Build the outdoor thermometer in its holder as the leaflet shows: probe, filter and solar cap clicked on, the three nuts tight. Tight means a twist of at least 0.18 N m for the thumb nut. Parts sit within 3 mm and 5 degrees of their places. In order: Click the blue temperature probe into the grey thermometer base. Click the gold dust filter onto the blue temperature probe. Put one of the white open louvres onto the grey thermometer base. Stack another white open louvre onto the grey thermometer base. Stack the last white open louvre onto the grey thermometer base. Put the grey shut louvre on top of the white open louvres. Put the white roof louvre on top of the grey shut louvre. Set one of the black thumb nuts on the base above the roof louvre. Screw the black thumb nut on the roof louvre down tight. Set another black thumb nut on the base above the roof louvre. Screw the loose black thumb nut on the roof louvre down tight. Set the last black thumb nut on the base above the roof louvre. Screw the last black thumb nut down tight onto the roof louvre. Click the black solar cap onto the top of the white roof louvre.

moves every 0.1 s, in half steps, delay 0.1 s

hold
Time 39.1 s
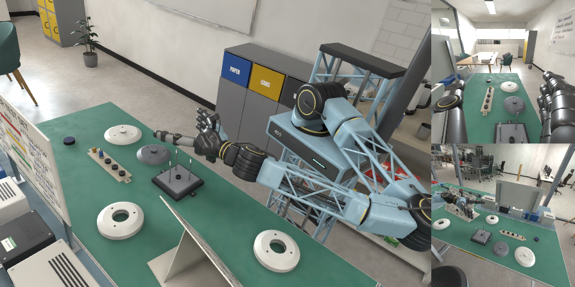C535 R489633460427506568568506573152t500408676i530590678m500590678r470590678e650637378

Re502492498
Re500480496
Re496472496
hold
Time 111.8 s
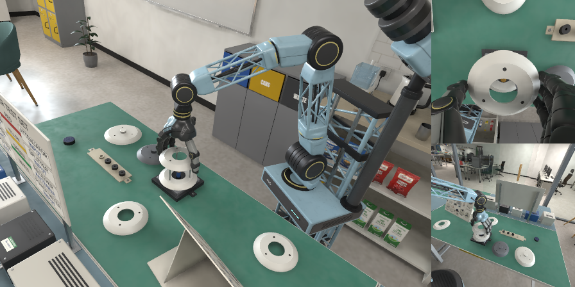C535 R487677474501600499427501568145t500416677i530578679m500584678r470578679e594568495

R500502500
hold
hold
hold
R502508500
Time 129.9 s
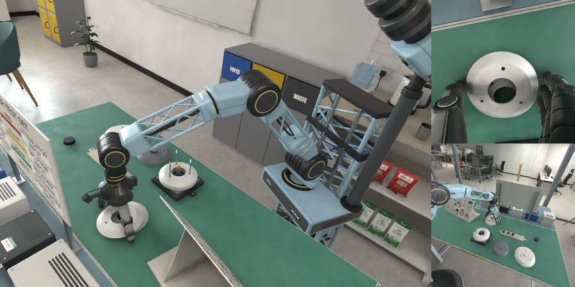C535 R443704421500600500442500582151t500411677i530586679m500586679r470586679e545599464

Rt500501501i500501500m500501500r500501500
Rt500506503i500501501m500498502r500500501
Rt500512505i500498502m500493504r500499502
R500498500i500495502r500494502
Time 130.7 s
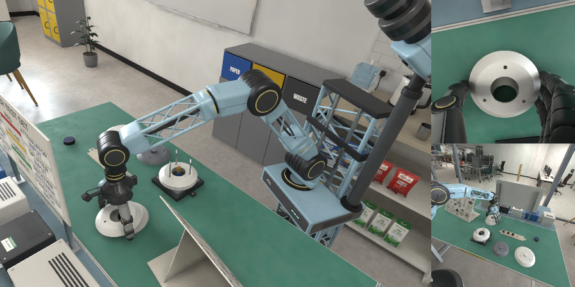C535 R444701421500600500442500582145t500417678i530580680m500585678r470579680e547597464

R525416532500496500500t500513503r500498500
R540410549500492500500t500513503
R555416566500490500500
R562432578500490500500
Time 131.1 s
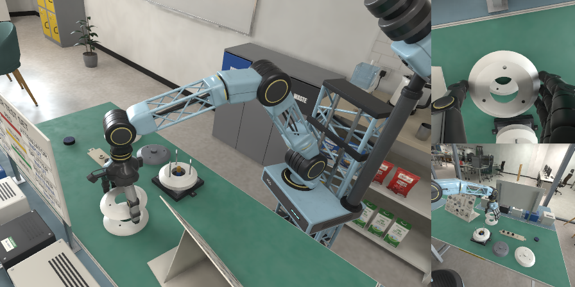C535 R450683429499600499439500579144t500417678i530580680m500585678r470579680e558586472

R569446585502490500500
R573454587502490498500
R575462591502490498500
R575468595502488498500
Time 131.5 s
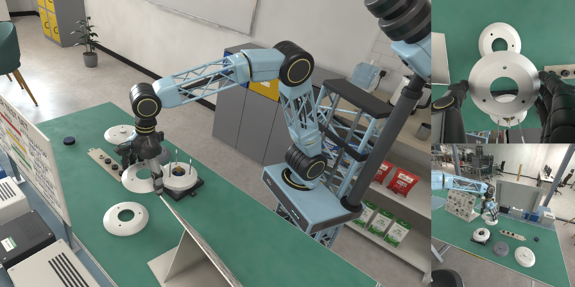C535 R465672447499600499433500575144t500417678i530580680m500585678r470579680e576574484

R575474593502488498500
R575480591502490498500
R568496583500494498500
R555510570500496498500
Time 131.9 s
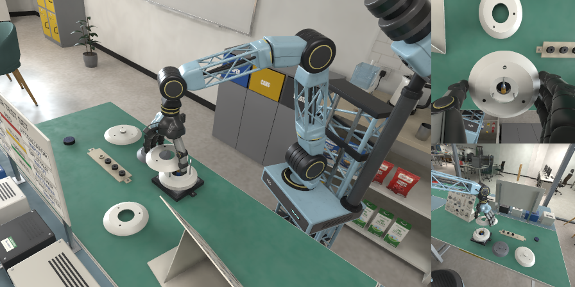C535 R482667467499600499428500569144t500417678i530580680m500585678r470579680e593568495

R531522540
R511526515m500486503r500499500
R500518502
hold
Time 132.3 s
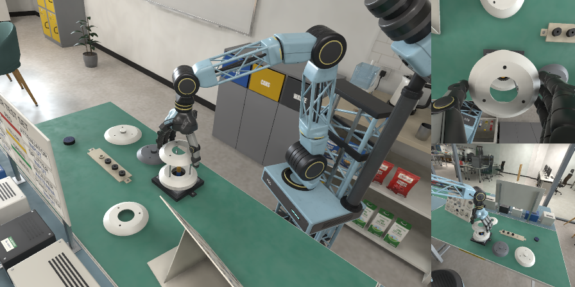C535 R487671475499600499427500568144t500417678i530580680m500584678r470579680e596567496

R502498498502500500500
hold
R500500500
hold
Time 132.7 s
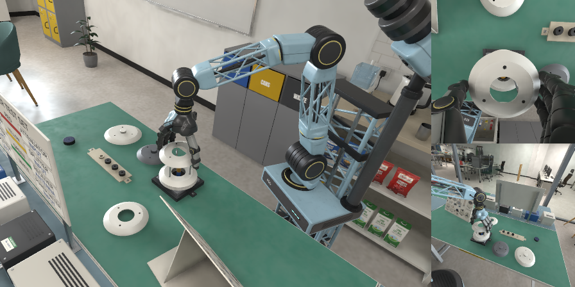C535 R488671474500600500427500568144t500417678i530580680m500584678r470579680e596567496

hold
hold
R500500500498500502500
R502500500492500505500
R504500502488502507500
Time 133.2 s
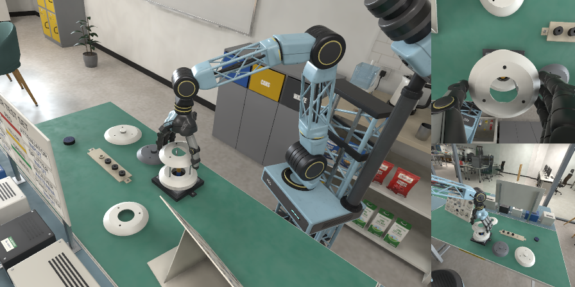C535 R487671474499600499427500568144t500417678i530580680m500584678r470579680e597567497

R504502502486504507500
R502506500488502507500
R500508500
R502510500t500512502m500485504
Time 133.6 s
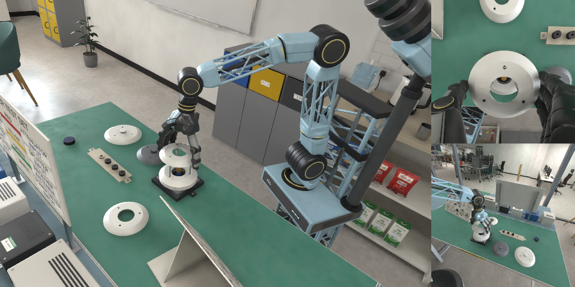C535 R488672474494599490428502569144t500417678i530580680m500584678r470579680e601566498

R500510500
R500510500
R500510500
R500512500
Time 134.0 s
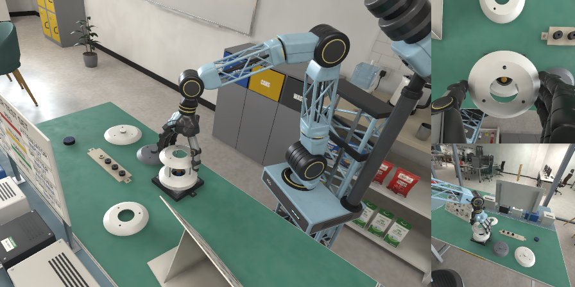C535 R488675474494599490428502569144t500417677i530579680m500584678r470579680e600566498

R500510500
R500508500
R500506500
R500506500
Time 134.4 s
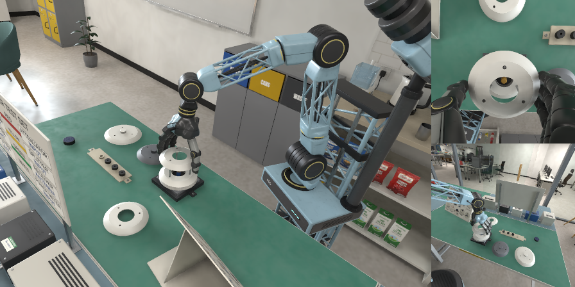C535 R488677474493599490428502569144t500417677i530579680m500584678r470579680e599566498

hold
hold
hold
R500510500
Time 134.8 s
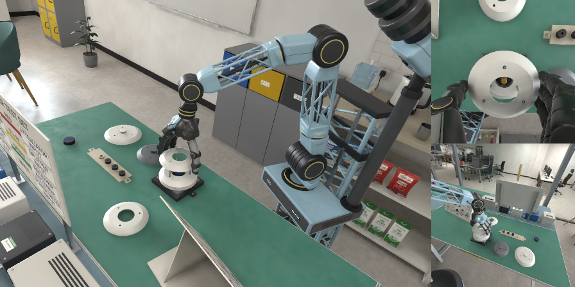C535 R488677474493599490428502569144t500417677i530579680m500584678r470579680e599566498

R500524500
R500542500
R502550500
R500548500
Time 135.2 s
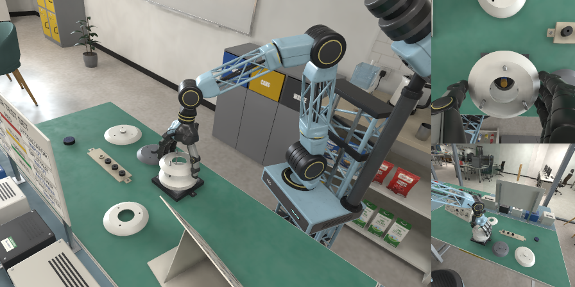C535 R488686474494599490428502569144t500417677i530579680m500584678r470579680e596567497

R500540500
R500528500
R500516500
hold
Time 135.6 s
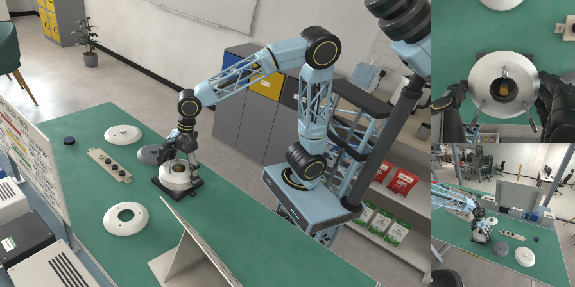C535 R488692474494599490428502569144t500417677i530579680m500584678r470579680e593568496

hold
hold
Rm500484504r500501500
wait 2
Rt500509503i500497501m500488504r500497501
Rt500503501i500499500m500496501r500499500
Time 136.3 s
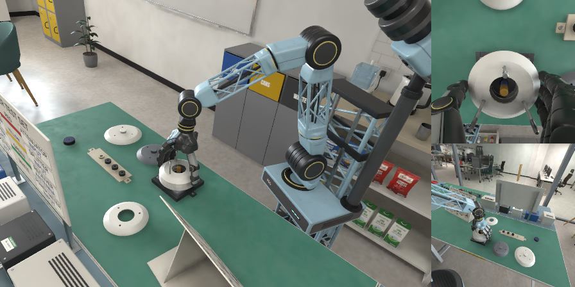C535 R488692474493599490428502569144t500416677i530579680m500584678r470580680e593568496

Rt500499500i500501500m500501500r500501500
hold
Ri500501500m500501500r500502500
Rt500499500i500501500r500502500
Rt500497500i500503500m500503500r500503500
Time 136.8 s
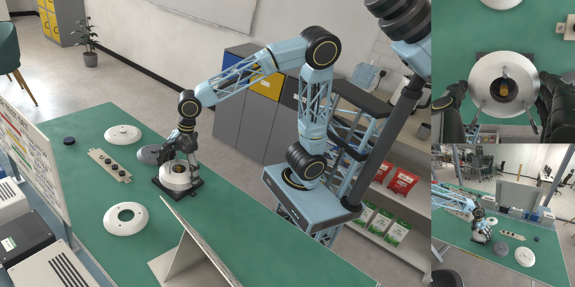C535 R488692474493599490428502569149t500414676i530581679m500587678r470581680e593568496

Rt500493500i500506500m500504501r500506500
Ri500507499m500504500r500507499
Ri500505499m500501500
Ri500503499r500503499
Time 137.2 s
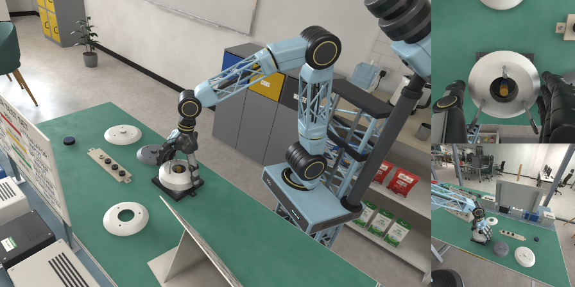C535 R488692474493599490428502569152t500407676i530588679m500591678r470589679e593568496

R500488500
R500472500
R500448502
R500428500
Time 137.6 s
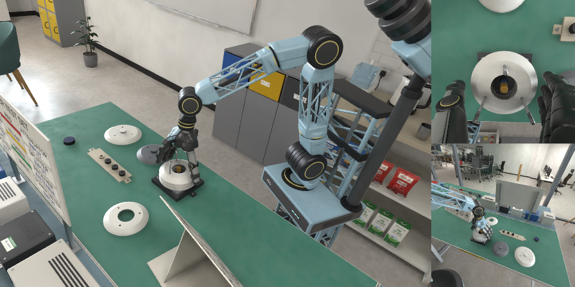C535 R488686474493599490428502569152t500407676i530590678m500590678r470590678e596567497

R502416500t500500499
R500420500
R498440502
R500464500
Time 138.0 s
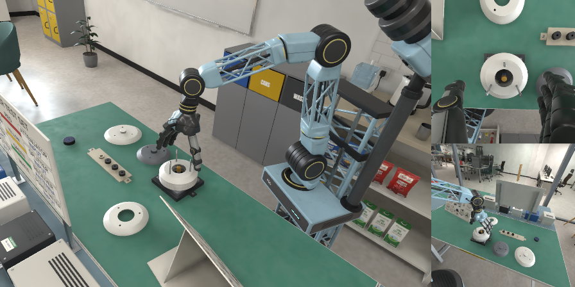C535 R488670474493599490428502569152t500408676i530590678m500590678r470590678e602566499

R500484500
hold
hold
hold
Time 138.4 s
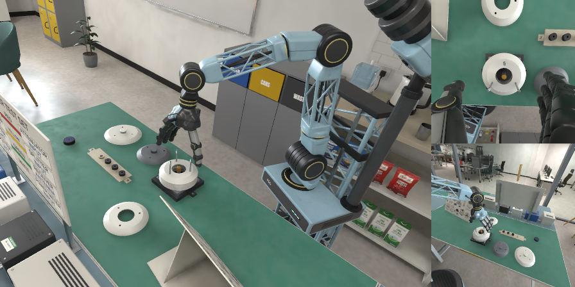C535 R488668474493599490428502569152t500407675i530590678m500590678r470590678e602566499

R494492494500500502500t500503500i500498500m500498500r500499500
R487484487500500504500t500506500i500495500m500494500r500495500
R474488474499496514500t500509500i500492500m500491500r500492500
R461498461498494526500t500510500i500490500m500490500r500490500
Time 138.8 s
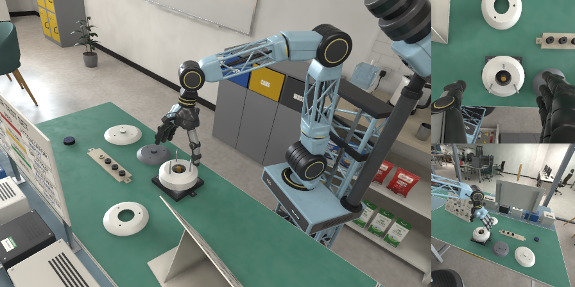C535 R485666471489599490427498568147t500413676i530584678m500584678r470585679e602566499

R456508455499490538500t500510500i500490500m500490500r500490500
R454514453497488546500t500509500i500490500m500490500r500490500
R456518453496486550500t500507500i500490500m500489500r500490500
R452522451498484548500t500506500i500489500m500489500r500490500
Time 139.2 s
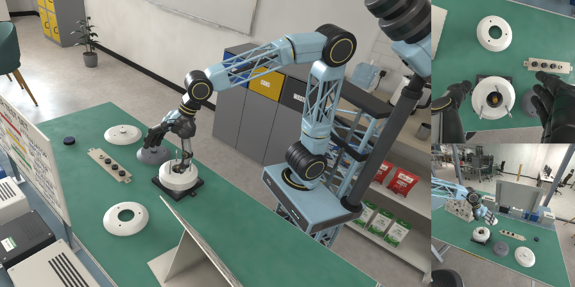C535 R474668462460591486425476562124t500424676i530572678m500571678r470572679e606565499

R441528440501480538500t500506500i500489500m500489500r500490500
R427536431504478526500t500507500i500489500m500489500r500490500
R418544426507476517500t500508500i500489500m500489500r500490500
R418544424509474509500t500509500i500489500m500488500r500490500
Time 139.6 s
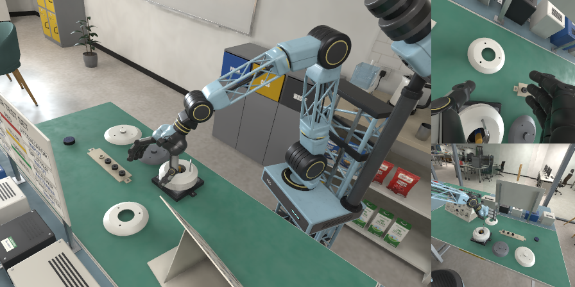C535 R459675447446582481422459548103t500431676i530558678m500558678r470560679e595567493

R427538431512478495500t500509500i500489500m500488500r500489500
R433534441517480481500t500510500i500488500m500488500r500489500
R444528450518482471500t500510500i500488500m500489500r500489500e391548464
R453526461517486465500t500510500i500495500m500495500r500489500
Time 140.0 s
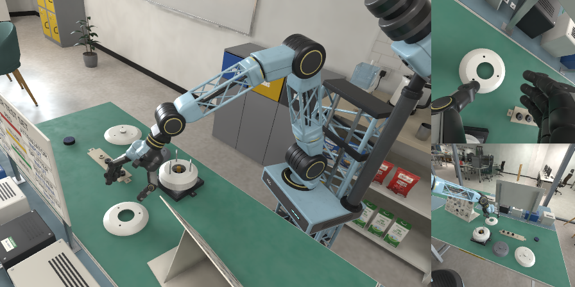C535 R444683434460590484411466530079t500442676i530544678m500544678r470547679e572576484

R462522471517490465500t500510500i500495500m500496500r500495500
R466522469515490465500t500510500r500496500
R468524470516490467500t500510500
R468528474514492471500t500502499i500498499m500498499r500497499
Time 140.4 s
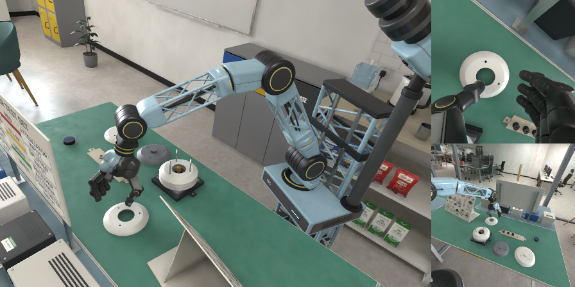C535 R437688428486599494403488520064t500453676i530540678m500540678r470541679e550590475

R470530474512494475500t500501500i500499500m500499500r500499500
R477532482509496483500t500502500r500499500
R485530489503498492500t500503500i500499500m500499500r500499500
R494514496t500509498i500496499m500496499r500495499
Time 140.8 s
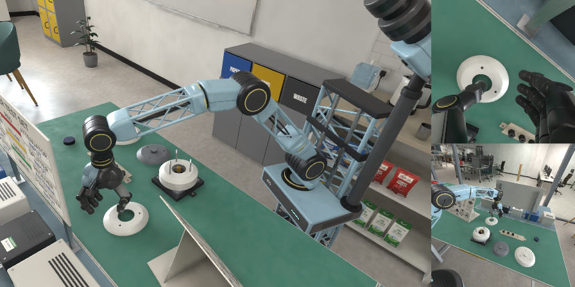C535 R433695423500600500401500516061t500455676i530539678m500539678r470539678e537604469

R498504500500500500500t500502500i500501500m500501500r500500499
Rt500502500i500501500m500501500r500501500
hold
Ri500501500
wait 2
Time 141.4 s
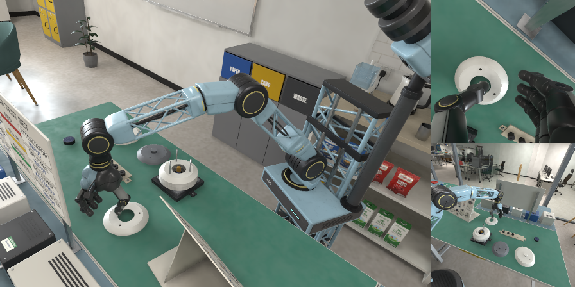C535 R432695423500600500401500516057t500459676i530539678m500539678r470539678e537604469

R505502508500502500500
R511508515500504500500
R516516521500508500500
R518526521500508500500
R513534513
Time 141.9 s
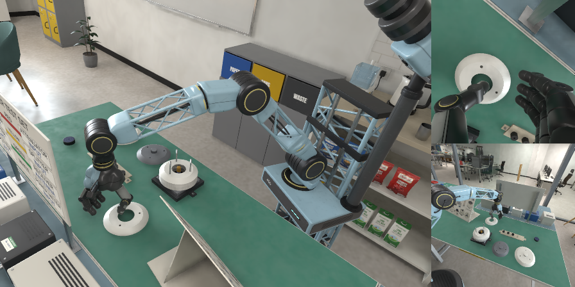C535 R435698427500600500402500520057t500459676i530539678m500539678r470539678e539601470

R504534504500502500500
R500528500
R500518500
R500508500
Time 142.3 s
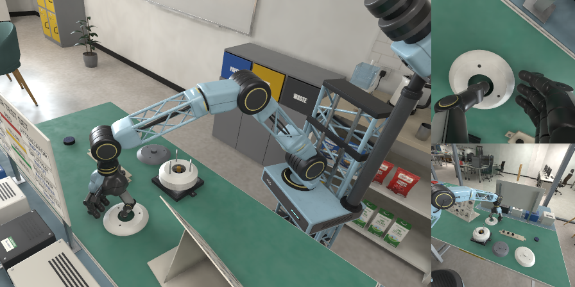C535 R436705428500600500402500522057t500459676i530539678m500539678r470539678e539602470

hold
Rr500501500
R500504500
hold
Rt500499500
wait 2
R500506500t500503500i500497500m500497500r500497500
R500508500t500507500i500493500m500494500r500494500
Rt500510500i500490500m500490500r500490500
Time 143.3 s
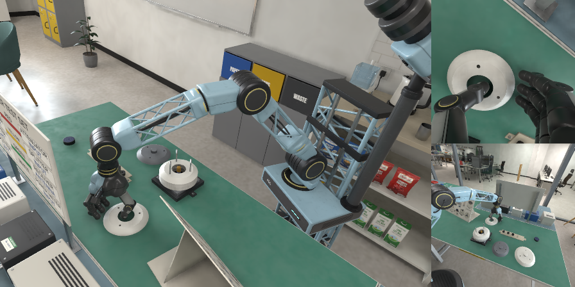C535 R436705428500600500402500522056t500459676i530538678m500538678r470539678e538602470

Rt500512500i500488500m500489500r500488500
Rt500512500i500489500m500489500r500488500
Rt500513500i500495500m500501500r500496500
Ri500496500r500496500
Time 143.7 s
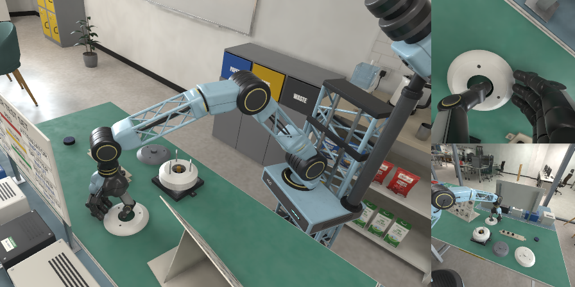C535 R436705428501600500402501522039t500464677i530525678m500527678r470527678e538602470

Rt500503499r500497500
R496510500500500502500t500505498m500496500r500499500
Rt500509497i500497499m500491499r500497499
Rt500513497i500496499m500490499r500496499
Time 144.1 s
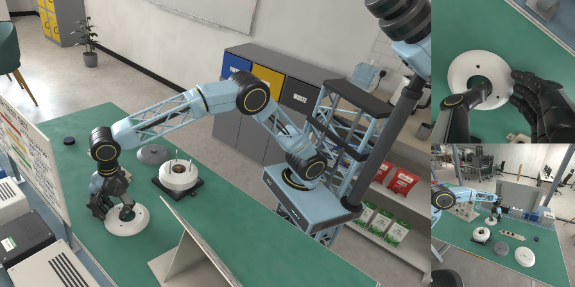C535 R436705428501600500402501522040t500466676i530523678m500530678r470524678e538602470

R500506500t500511497r500497499
R500496500i500496499m500492499
R502482502i500495498m500491498r500496499
R504452504500502500500m500492498
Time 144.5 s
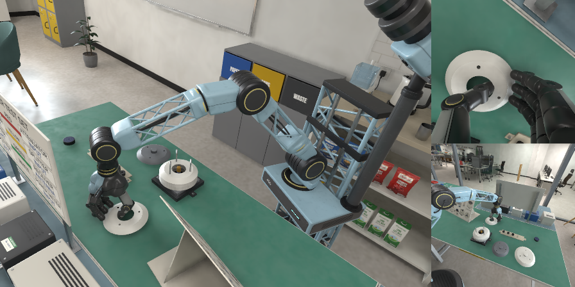C535 R436704428500600500402500522034t500470675i530522678m500528678r470524677e539602470

R507424508500506500500
R513402517500514500500
R525390532500520500500
R540392551500522498500
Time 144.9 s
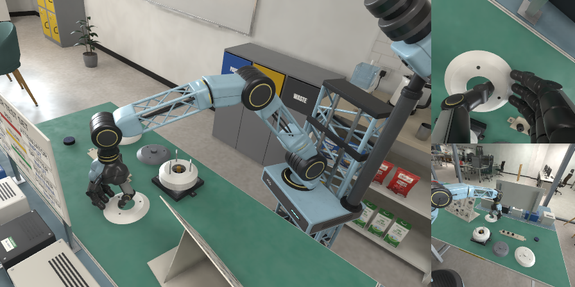C535 R438687431500600500404500529034t500470675i530522678m500527678r470523678e546594473

R553408568500524498500
R562430582500524498500
R571448589502524498500
R575466595502524498500
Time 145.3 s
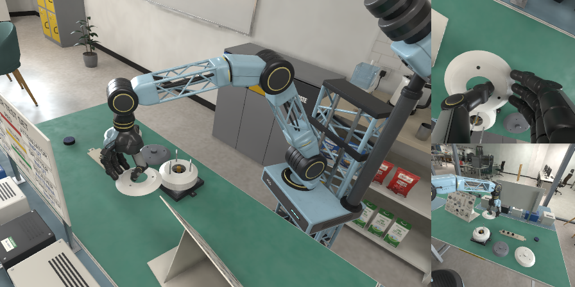C535 R450668446500600499411500546033t500470675i530522678m500527678r470523678e562581482

R580478598500524498500
R580484602500524498500
R578492598502522498500
R571502591502518498500
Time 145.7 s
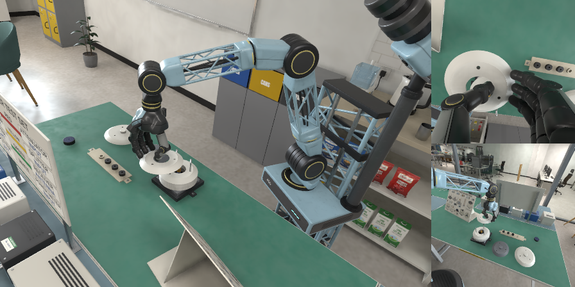C535 R467664467500600499421500561033t500470675i530522678m500527678r470523678e581571492

R560512578502514498500
R540520549
R520524523
R507516508
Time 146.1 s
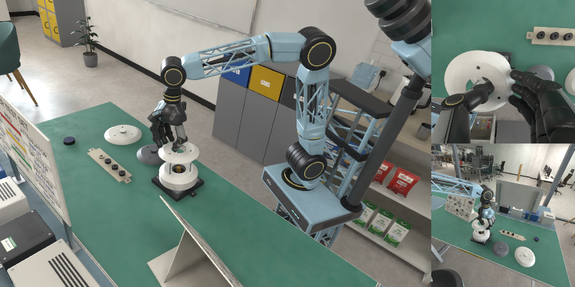C535 R478667481500600499426500567033t500470675i530522678m500527678r470523678e590568496

hold
hold
hold
hold
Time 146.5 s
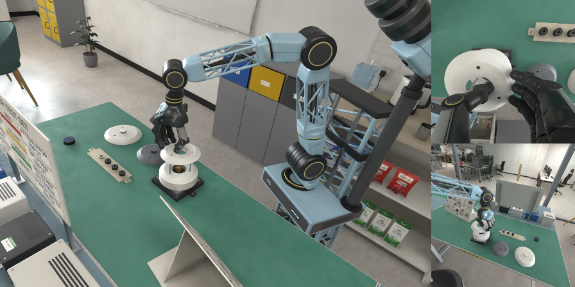C535 R479668482500600500426500567033t500470675i530522678m500527678r470523678e590569496

hold
R500500500502502504500
R498502500505502508500
R500504500507502510500
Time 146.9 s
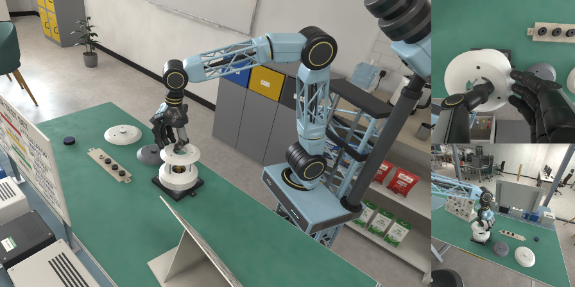C535 R479668482498600502427497568033t500470675i530522678m500527678r470523678e591568496

R500508500507502508500
R500508500
R500508500t500507498m500492498r500495498
R500510500
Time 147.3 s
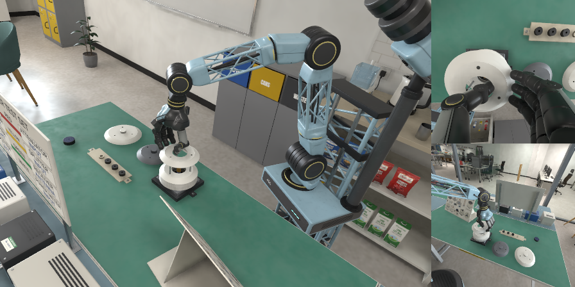C535 R479670482494600505427493568033t500470675i530522678m500527678r470523678e592568496

R500510500
R500510500
R500510500
R502510500
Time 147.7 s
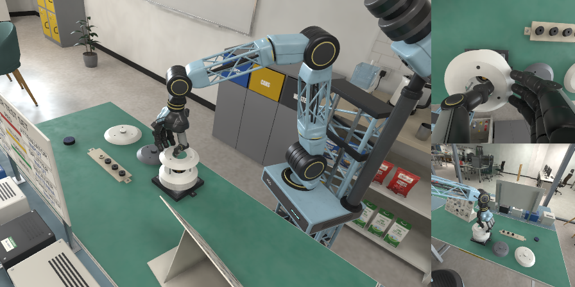C535 R479673482494600505427493568034t500470675i530522678m500527678r470523677e592568496

R500510500
R500508500
R500506500
hold
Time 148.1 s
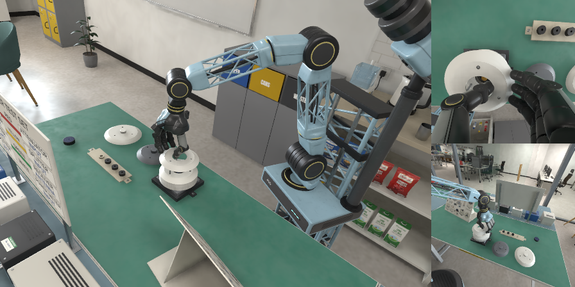C535 R479674482494600505427493568034t500470675i530522678m500527678r470523677e591568496

hold
hold
R500508500
R500518500
R500532500
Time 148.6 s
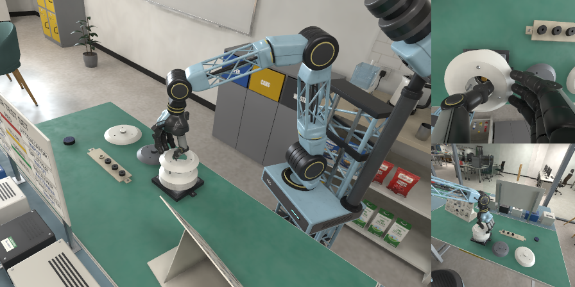C535 R479676482494600505427493568034t500470675i530522678m500527678r470523677e591568495

R500540500
R500536500
R500526500
R502518500
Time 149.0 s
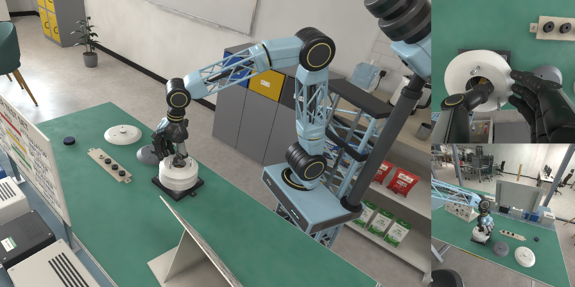C535 R479684482494600505427493568034t500470675i530522678m500527678r470523677e588569494

R500512500
hold
hold
hold
hold
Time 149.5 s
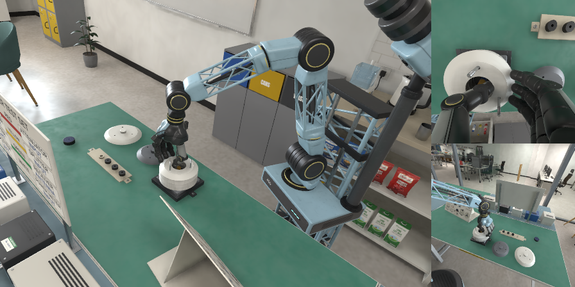C535 R479685482494600504427493568033t500470675i530522678m500527678r470523677e587569494

hold
R500502500t500503499i500497499m500496499r500498499
R498502502t500499500i500500499m500499500r500500499
R496502502i500501500m500501500r500501500
R496498502t500499500
R496488502t500499500i500502500m500502500r500502500
R498470502t500499500i500502500m500502500
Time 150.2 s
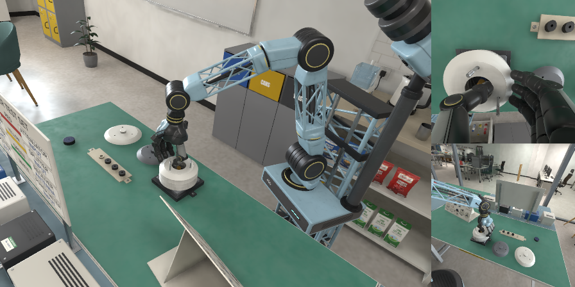C535 R478684482495600505427493568037t500468675i530523677m500528678r470524677e587569494

R500444502t500497500i500504500m500504500r500504500
R500428502i500504500
R500438500i500505500m500503500r500505500
R500460500i500506500r500505500
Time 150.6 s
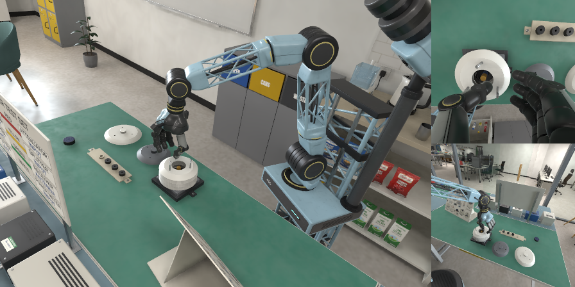C535 R478671483494600504428493568043t500465675i530527677m500532678r470528677e592568496

R500482500t500500501i500505501r500504501
hold
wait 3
Rt500497501i500505501m500503501r500505501
Rt500483505i500520503m500517504r500521503
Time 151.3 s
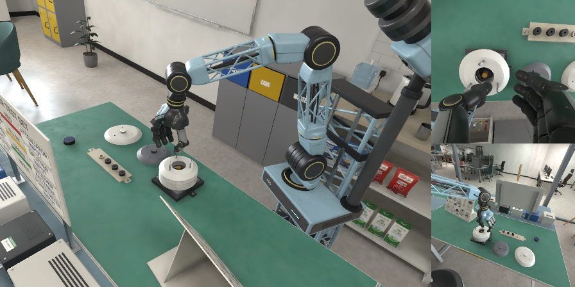C535 R478669483494600505427493568044t500465676i530532678m500532678r470532678e592568496

Rt500462505i500552501m500536504r500553501
Rt500449500i500580482m500549500r500580482
Rt500457495i500562482m500540496r500567477
Rt500472493i500535483m500525495
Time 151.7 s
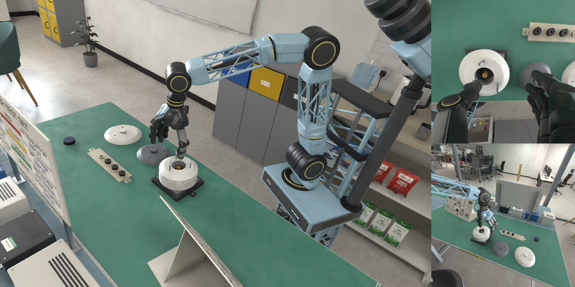C535 R478669483494600505427493568125t500426682i530596675m500574682r470597675e592568496

Rt500488496i500515489r500517488
Rt500495498i500511491
hold
R500496500t500503500m500497500
